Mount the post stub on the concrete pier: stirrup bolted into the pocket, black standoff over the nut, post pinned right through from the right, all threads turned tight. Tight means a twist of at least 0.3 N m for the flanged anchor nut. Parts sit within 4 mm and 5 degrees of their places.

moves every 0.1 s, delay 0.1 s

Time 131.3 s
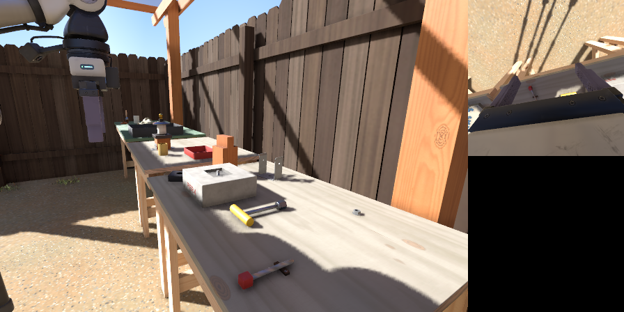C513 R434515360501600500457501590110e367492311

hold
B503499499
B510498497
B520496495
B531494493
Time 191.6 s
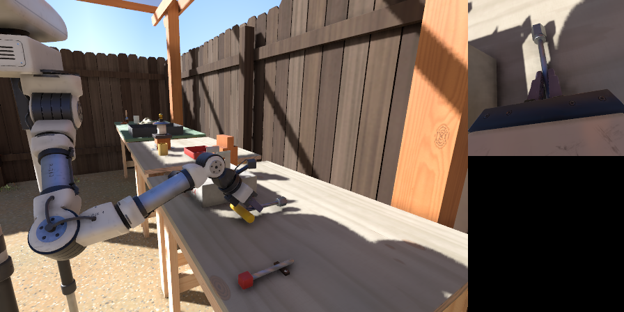C513 R520583424563570533546500411011e407569363

R499504499
R499502500
hold
hold
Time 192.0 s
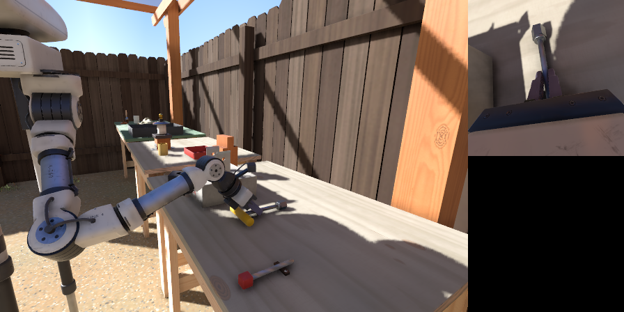C513 R519585423563571532545500411011e406570363

R500501500500500500533
hold
hold
hold
hold
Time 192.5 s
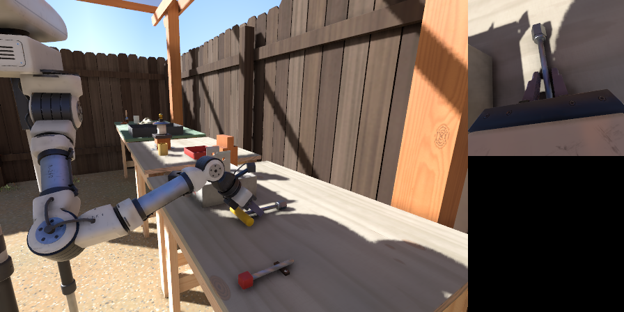C513 R519586423563571532545500411031e406570363

hold
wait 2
R500496500
R500490500
R500480500
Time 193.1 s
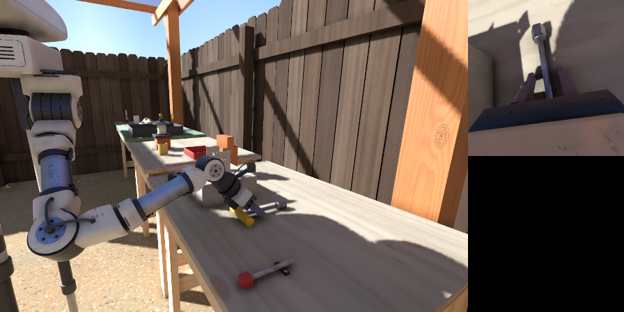C513 R519585423563571532545500411044e406570363

R500468500
R499459501
R498454502500500501500
R496454505499501502500
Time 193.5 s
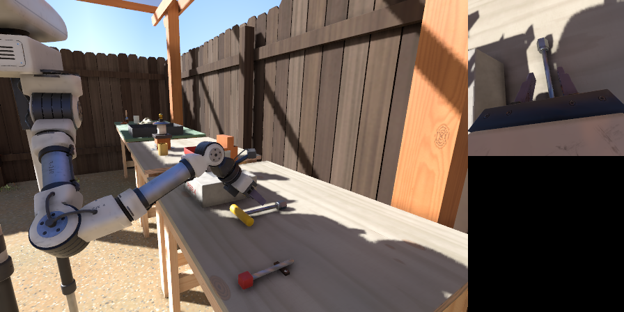C513 R519573424563571532545500411044e411564360

R492454509499501502500
R488457514499502503540
R484461518499503505540
R478465526499504507540
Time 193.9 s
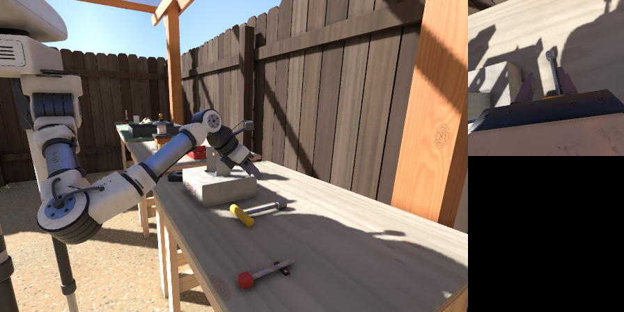C513 R516553427561573530543500410044e420554358

R471469534499505509540
R464476542498506511530
R459485547497507512500e539466518
R457493550497507513500e537450514
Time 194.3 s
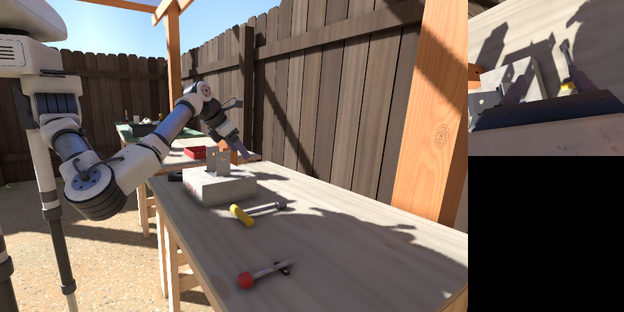C513 R503540441554581524537503407093e433542361

R456499551497507513500e535434514
R455501550497508514500e533426520
R455502550498508514500e531434532
R455501551498508514500e528444540
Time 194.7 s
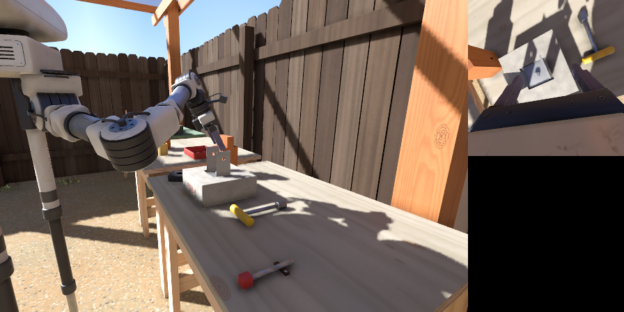C513 R484538461541590515525504403098e448517369

R455501552498508514500e527458550
R455500552498508514500
R455501552498508514500e520474558
R456506551498508513500e515478558
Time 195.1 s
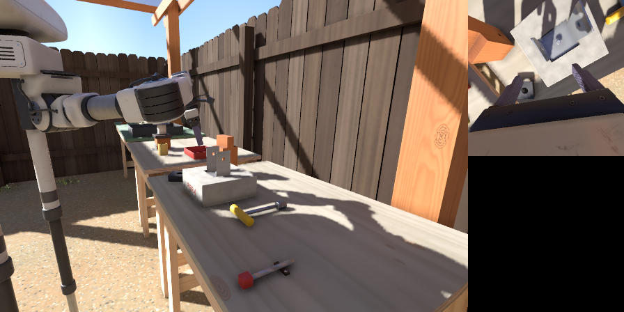C513 R464538483524597507513504401098e458499390

R457512550498507512500
R461522544498506511500
R469531535499505509500
R478538525499504507500
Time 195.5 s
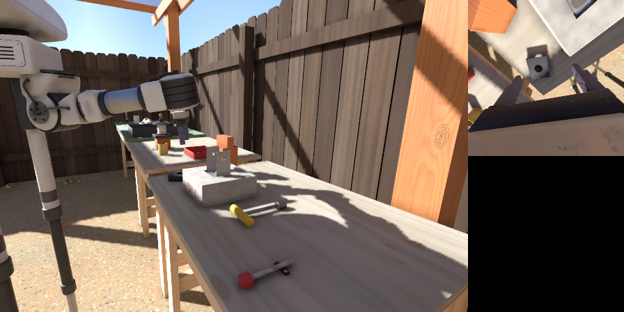C513 R445544503508600501502501400098e463494414

R485544517500503505500
R492546510
R496545505500500501500
R498537502500500501500
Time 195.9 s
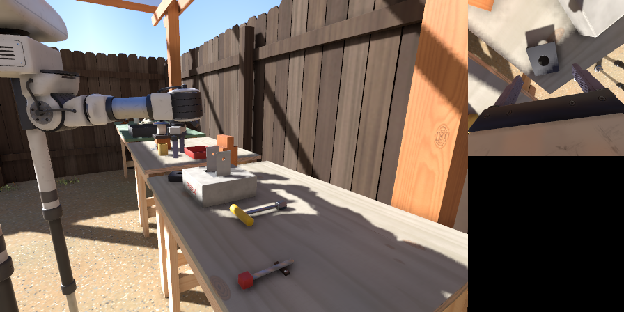C513 R438561510500600500497500400098e464503424

R499526500e500517499
R500514499e500513497
R500506500e500505499
R500501500
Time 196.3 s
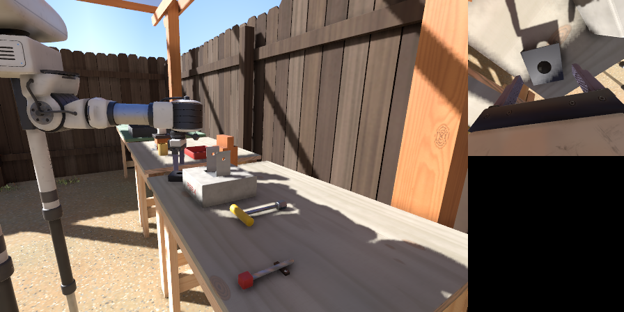C513 R438573511499600500497500400098e464511424

hold
hold
R500505501
R500510502500500499500
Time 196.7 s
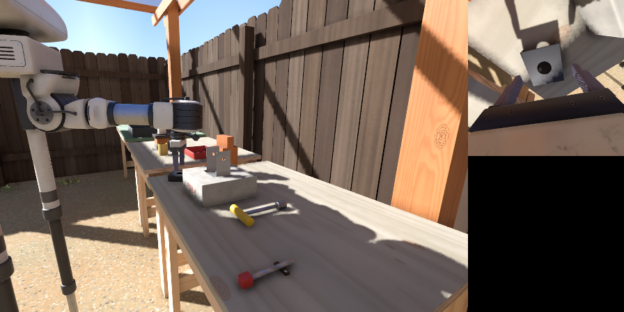C513 R438574511499600500497500400098e464510424

R500517503
R500521502
R500520500
R500514500
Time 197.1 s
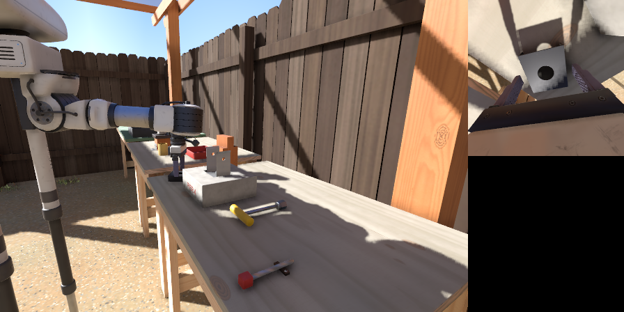C513 R438581512500600500497500400098e464513426

R500507500
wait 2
R500500500500500500460
R500500500500500500460
R500500500500500500460
hold
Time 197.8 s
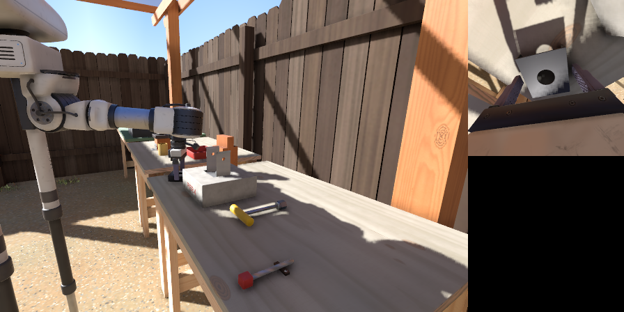C513 R438584512500600500497500400098e464515426

hold
R500500500500500500460
R500500500500500500490
R500500500500500500490
R500500500500500500490
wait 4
R500493500
R500485500
